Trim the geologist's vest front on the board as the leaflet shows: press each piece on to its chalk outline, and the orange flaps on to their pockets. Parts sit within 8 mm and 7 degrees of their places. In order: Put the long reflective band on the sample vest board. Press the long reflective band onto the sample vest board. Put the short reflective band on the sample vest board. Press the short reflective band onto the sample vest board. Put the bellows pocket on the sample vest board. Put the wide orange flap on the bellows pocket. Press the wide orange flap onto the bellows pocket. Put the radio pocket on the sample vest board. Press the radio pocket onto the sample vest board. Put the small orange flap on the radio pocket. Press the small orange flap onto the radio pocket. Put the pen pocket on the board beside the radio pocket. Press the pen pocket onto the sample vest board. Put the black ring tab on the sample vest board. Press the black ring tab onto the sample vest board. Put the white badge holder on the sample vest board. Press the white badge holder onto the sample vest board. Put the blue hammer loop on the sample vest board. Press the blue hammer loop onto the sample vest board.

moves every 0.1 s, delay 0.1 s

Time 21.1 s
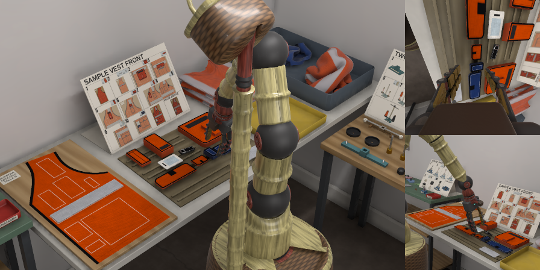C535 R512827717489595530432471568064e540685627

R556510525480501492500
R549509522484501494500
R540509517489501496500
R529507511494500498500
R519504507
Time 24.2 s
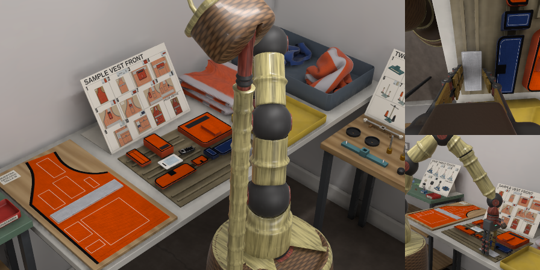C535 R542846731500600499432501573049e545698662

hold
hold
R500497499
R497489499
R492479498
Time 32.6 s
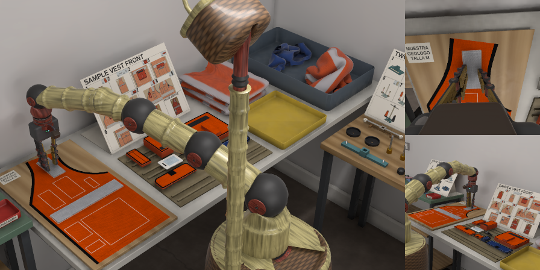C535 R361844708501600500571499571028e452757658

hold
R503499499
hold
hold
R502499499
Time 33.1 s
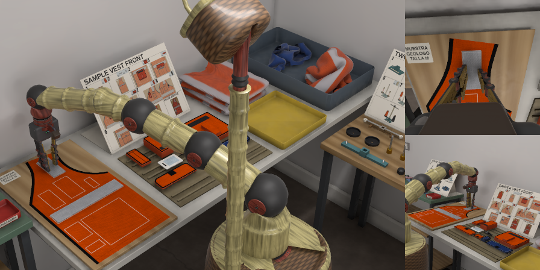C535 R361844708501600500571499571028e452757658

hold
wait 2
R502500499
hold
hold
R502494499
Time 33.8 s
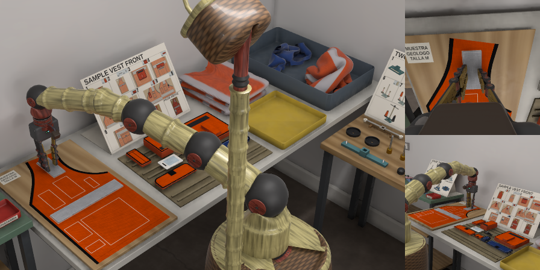C535 R361844708501600500571499571028e452758658

R503488500
R508477502
R516470505501500501516
R523470508503500503500
R527476510504500506500
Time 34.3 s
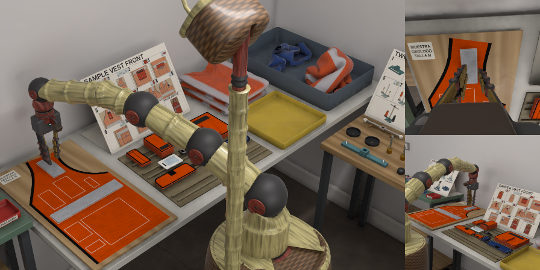C535 R364836710500600501571499571028e455751658

R530481511505500507500
R532482513507500509500
R535483514509500512500
R540484516511500514500
R546485518512501515500
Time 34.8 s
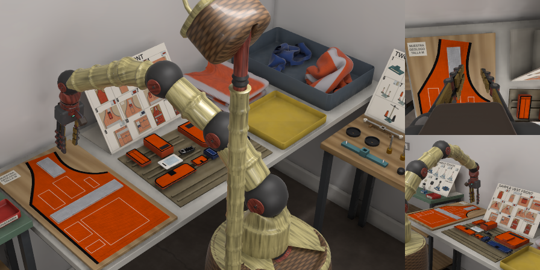C535 R380827716483598513570503571044e473723654

R552486521513501514500
R556488523510501509500
R558489523507501504500
R558492524505501499500
R558494523503502497500
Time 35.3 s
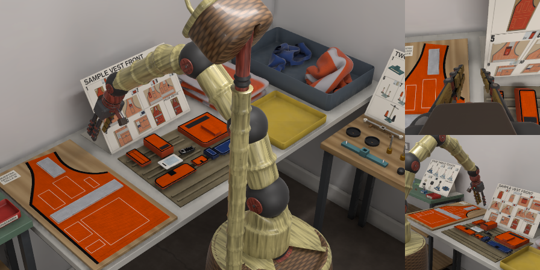C535 R408822728466589530571503571044e497704649

R558494523502502496500
R559495523502502495500
R560496523503502495500
R560497523503502495500
R560498524502502495500
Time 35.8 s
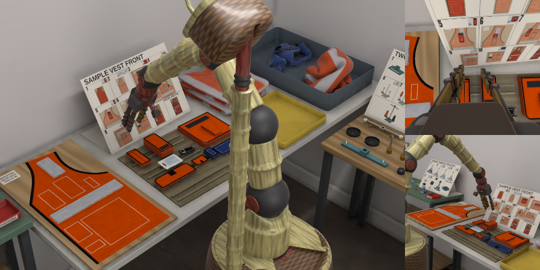C535 R438820740472589535573495569044e510698649

R559499524502502495500
R559501523501502495500
R559501523501502495500
R560503523499501497500
R559504523497500499500
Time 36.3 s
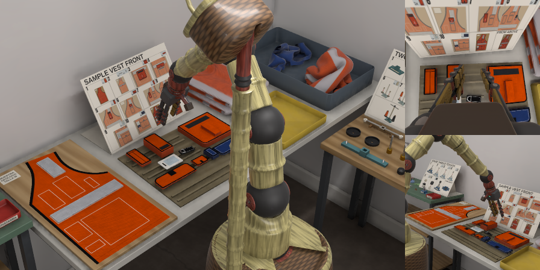C535 R468821752479590538574489567044e521695651

R559505523496500501500
R558506522496500503500
R551507519497500505500
R541507515498499504500
R529506510499499502500
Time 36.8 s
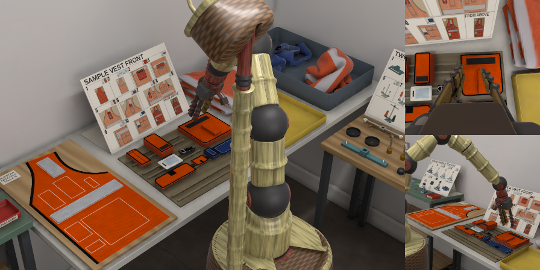C535 R496824763474591531573498568044e533698659

R519504507501500501500
R510502502
hold
hold
hold
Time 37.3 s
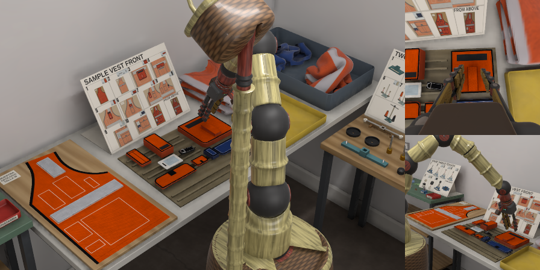C535 R503827766472591531573499568044e537700662

hold
R500498499
R499497499
R498497499
R498497498
hold
Re497495510
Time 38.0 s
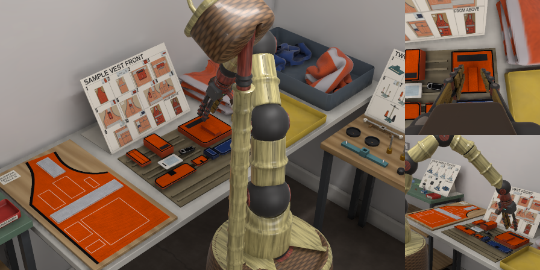C535 R502826766472591531573499568044e537700662

R500498499
R500499499
R500510500499500501500
R501524500498500501500
R501529500
R501522500
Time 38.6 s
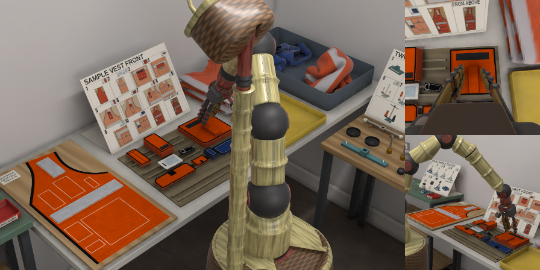C535 R503833767471591529573501568044e536702665

R500513498
R500507498
R500503499
R500501499500500500475
R500500499
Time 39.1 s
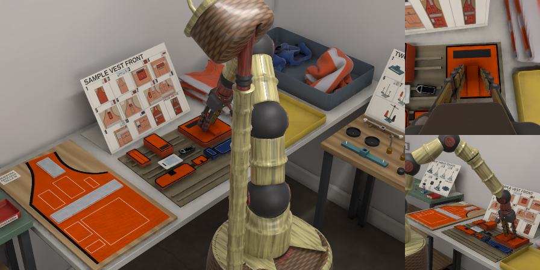C535 R503839767471591530573501568044e536706669

hold
hold
R500498498
hold
hold
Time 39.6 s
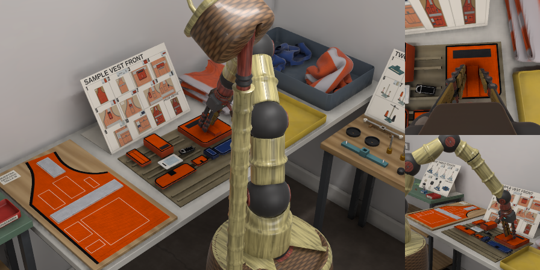C535 R503840767471591530573501568033e536706669

hold
hold
hold
R500497499
R499490497
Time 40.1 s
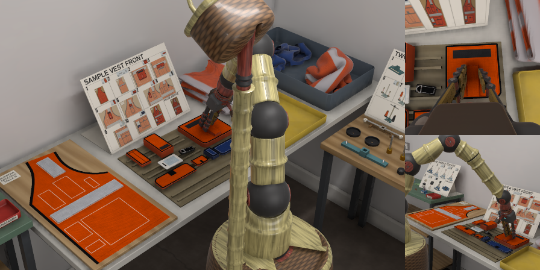C535 R503840767471591530573501568031e536706669

R497480494
R492470484501500499500
R485464471502500498500
R476466458503501496500
R471472449503501494500
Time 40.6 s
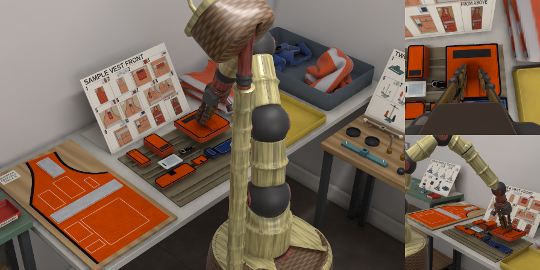C535 R498828759473591532573498568031e535699659

R468480444503501494500
R467484442502500496500
R466488440
R466490440498499501500
R466493440496498503500
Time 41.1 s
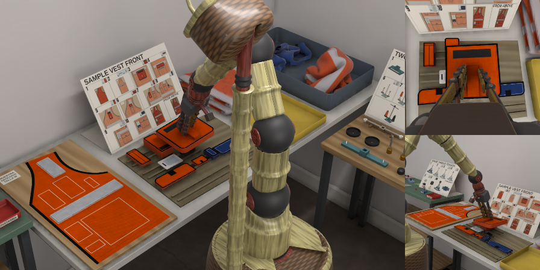C535 R480819726480591536574489567031e533687631

R466496440495498504500
R466498440495498505500
R466499440495497505500
R466500440494497505500
R466501439494497505500
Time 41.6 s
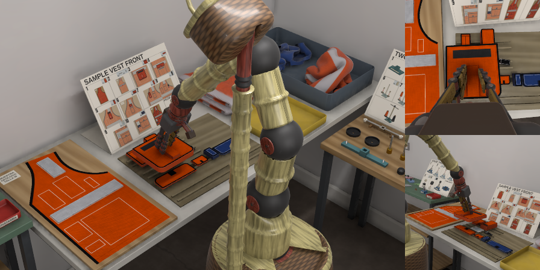C535 R465818699474592530572498569031e535685620

R466502439493497505500
R466504439493497504500
R466505440495498503500
R466506440497498503500
R469507442499499502500
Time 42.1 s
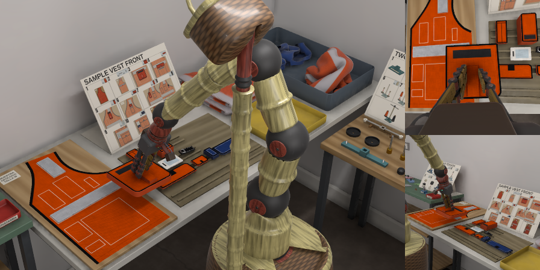C535 R447820668468592523570507571031e535685613

R472508446501500500500
R474509451503500499500
R476509456503500499500
R481509464502500499500
R487507474501500499500
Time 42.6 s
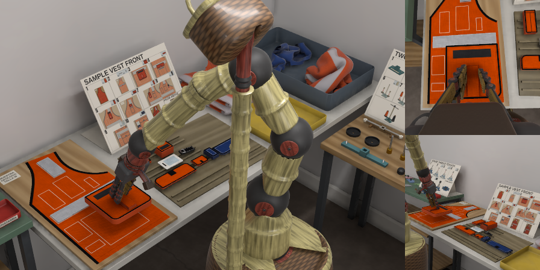C535 R433825643470591528570502571031e529688610

R493504485
R498501493
hold
hold
hold
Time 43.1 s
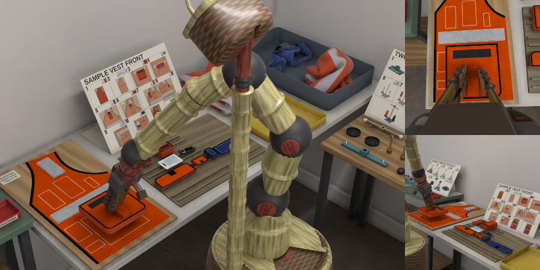C535 R430827637470591528570501571031e525690609

hold
hold
R502498501
hold
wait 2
R501508502501500500500
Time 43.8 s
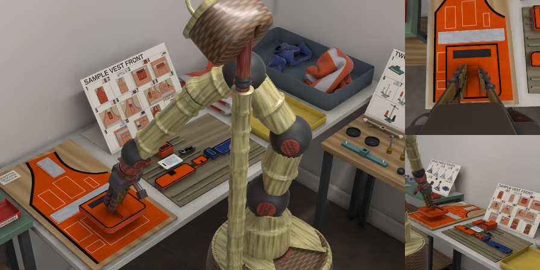C535 R430827638470591528570501571031e525690609

R501517503502500500500
R501522503
R501518501
R502512500
R502506499
